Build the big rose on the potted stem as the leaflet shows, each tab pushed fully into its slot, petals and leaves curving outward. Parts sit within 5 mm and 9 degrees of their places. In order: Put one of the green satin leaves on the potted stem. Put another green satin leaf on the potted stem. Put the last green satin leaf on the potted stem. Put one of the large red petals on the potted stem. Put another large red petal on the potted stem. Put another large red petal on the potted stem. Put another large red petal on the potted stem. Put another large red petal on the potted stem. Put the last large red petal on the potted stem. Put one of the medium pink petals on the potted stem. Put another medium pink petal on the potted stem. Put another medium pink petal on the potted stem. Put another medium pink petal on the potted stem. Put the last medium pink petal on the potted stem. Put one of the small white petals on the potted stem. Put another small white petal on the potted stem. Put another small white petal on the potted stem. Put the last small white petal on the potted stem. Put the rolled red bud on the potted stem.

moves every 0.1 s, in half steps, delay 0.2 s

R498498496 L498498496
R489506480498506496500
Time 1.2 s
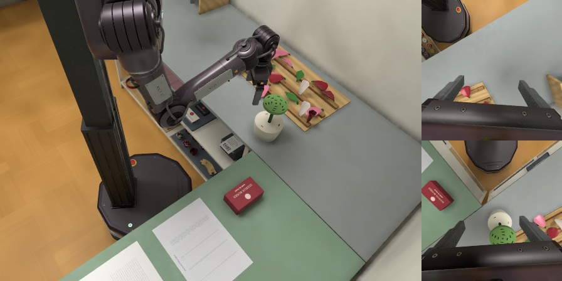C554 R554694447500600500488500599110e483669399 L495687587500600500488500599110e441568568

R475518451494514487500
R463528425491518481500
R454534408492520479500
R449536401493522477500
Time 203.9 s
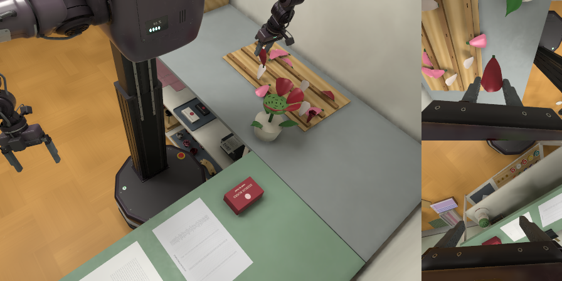C554 R384717375525591466596481520110e374592358 L571704513485597517419498441043e569564520

L490482378501434503500
L490486378501434503500
L490492378502436501500
L490502378502436501500
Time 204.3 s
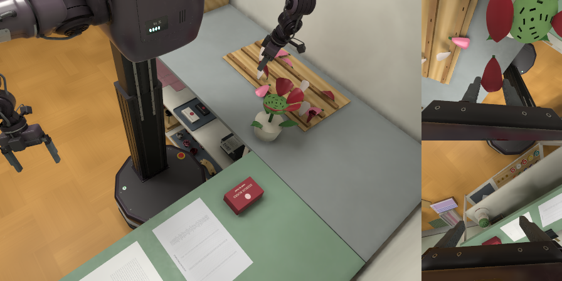C554 R384717375525591466596481520110e374592358 L568699485477597508458498409043e570572524

L491512393502442501500
L494524423502458501500
L497526454500474500500
L497514482
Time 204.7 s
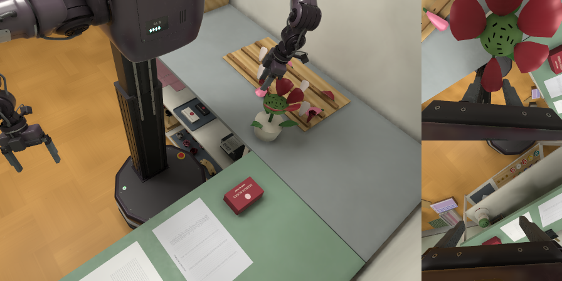C554 R385717375525591466596481520110e374592358 L566700460475597499501500400043e577590523

hold
hold
hold
hold
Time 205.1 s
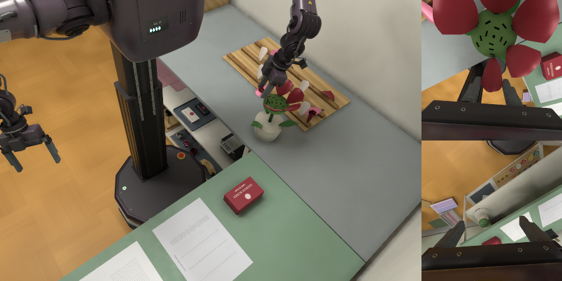C554 R385717375525591466596481520110e374592359 L566703456475597497509500400043e579598521

hold
L501500503
L500500504
hold
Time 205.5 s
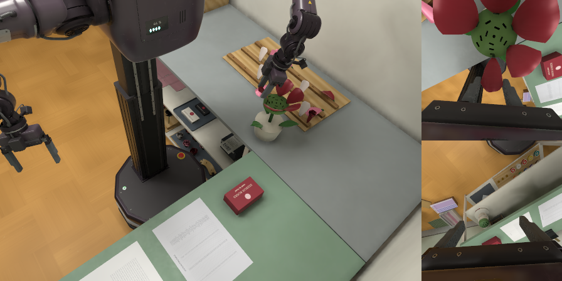C554 R385717375525591466596481520110e374592358 L566703456475597497509500400043e579598521

hold
hold
L498504503502500501500
L498508503
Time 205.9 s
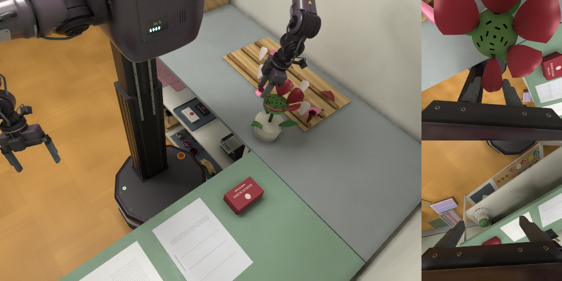C554 R384717375525591466596481520110e374592358 L566703457475597497509500400043e579597521

L498504503503500499500
L498502503
L499508502
L499516502
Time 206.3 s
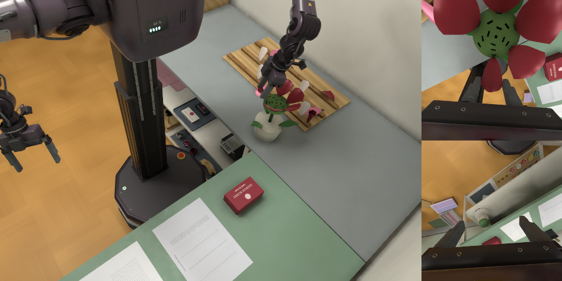C554 R385717375525591466596481520110e374592358 L565704457475597499509501400043e580599521

L499520502
L499518502
L499510502
hold
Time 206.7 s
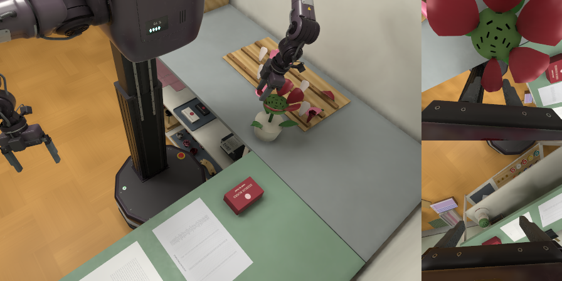C554 R384717375525591466596481520110e374592358 L565708457475597499509501400043e580602520

hold
L498504503495500493490
L494504506491500488537
L497502505492500490500
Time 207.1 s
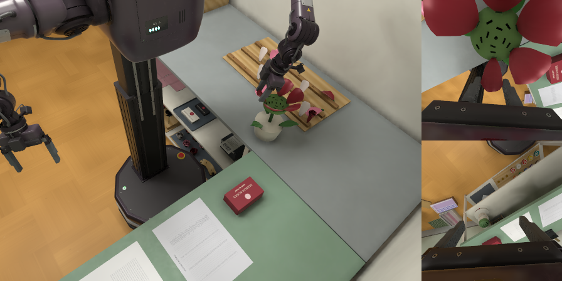C554 R384717375525591466596481520110e374592358 L565709457475597499509501400043e580603520

hold
hold
hold
L499498502
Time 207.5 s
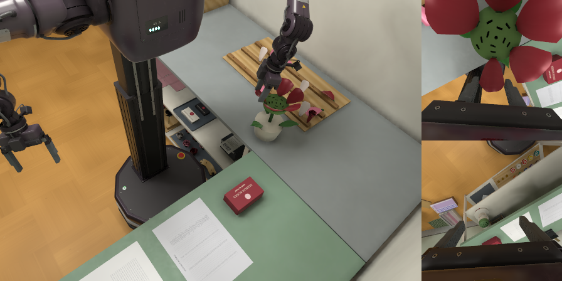C554 R384717375525591466596481520110e374592358 L564709457481598494509496400059e579598522

hold
hold
L499496502
L503480502
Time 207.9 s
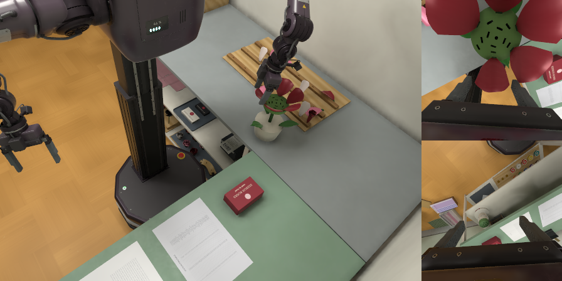C554 R385716375525591466596481520110e374592358 L564709458481598494509496400080e579597522

L510462506501496498460
L528456523503480499460
L549460543504462500460
L566472557504446500460
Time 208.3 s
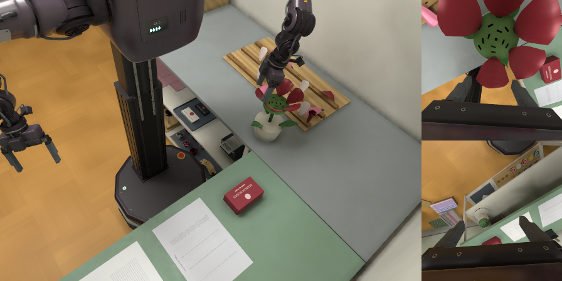C554 R385717375525591466596481520110e374592358 L566704458482598494512497401080e579594522

L578482564505438499460
L583490565507434500460
L584494563507434500460
L584496563507434500500
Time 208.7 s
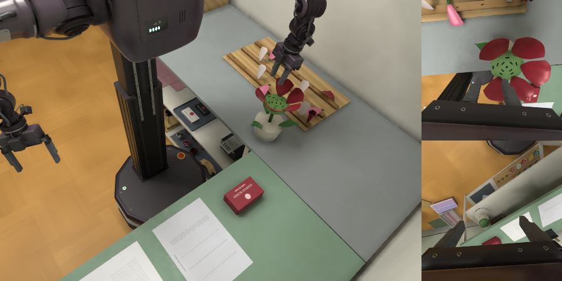C554 R384717375525591466596481520110e374592358 L582698471485599492552500415040e572577525

L584498563507434500500
L583498565505434499500
L583500565508434498500
L583500565508434498500
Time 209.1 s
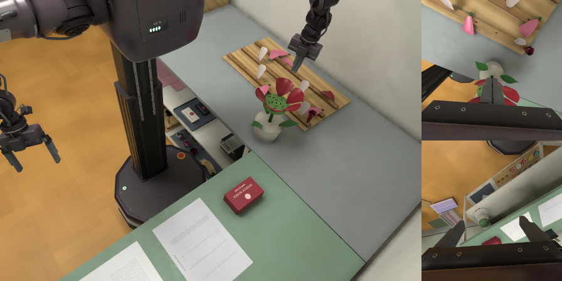C554 R385717375525591466596481520110e374592358 L602697484490599490588504452000e570574526

L581502564507434500500
L581502564507434500500
L581502564508434498500
L581502564508434498500
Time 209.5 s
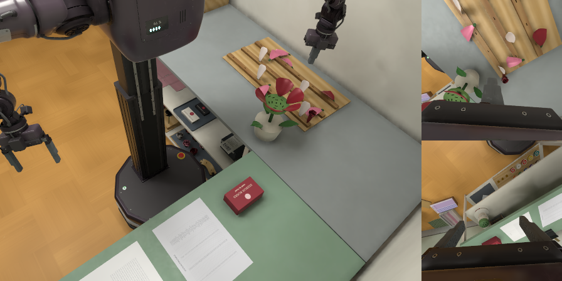C554 R385716375525591466596481520110e374592358 L621698498495600492600505502000e571578527

L582502562508436498500
L577502559508440498500
L573502557506442497500
L561502550506450497500
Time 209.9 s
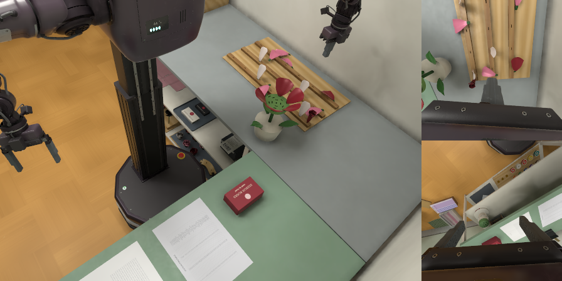C554 R385716375525591466596481520110e374592358 L640698511499600497586503551000e576588525

L547502542505460499500
L527502525503476499500
L504502509502490501500
L498496503
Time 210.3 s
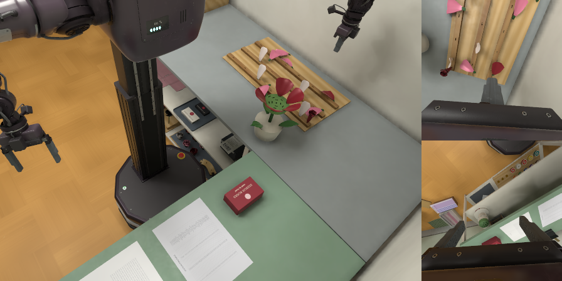C554 R385716375525591466596481520110e374592358 L652700521500600500563500577000e581606518

hold
hold
hold
hold
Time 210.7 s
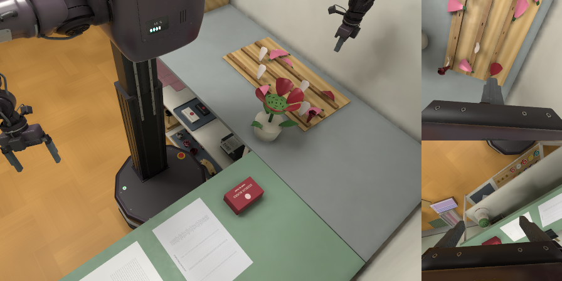C554 R385716375525591466596481520110e374592358 L653700522500600500562500579000e583609516

L498496499
hold
hold
hold
B505500500
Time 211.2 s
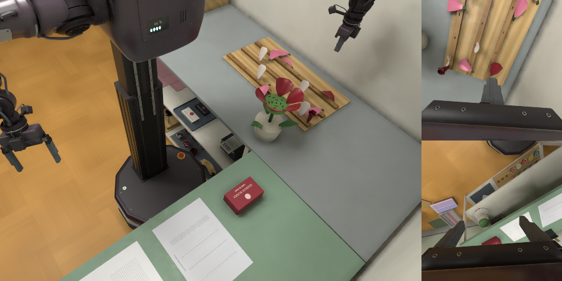C554 R385716375525591466596481520110e374592358 L653699521500600501562500579000e583609516

B515500500
B527499500
B533499500
B531499500
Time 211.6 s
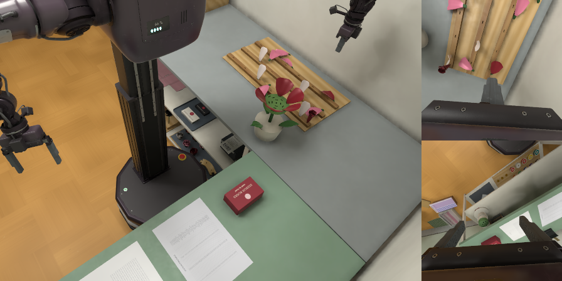C554 R386716373526590466596480520110e376592356 L654699519501600500562500579000e584609513

B520500500
hold
hold
hold
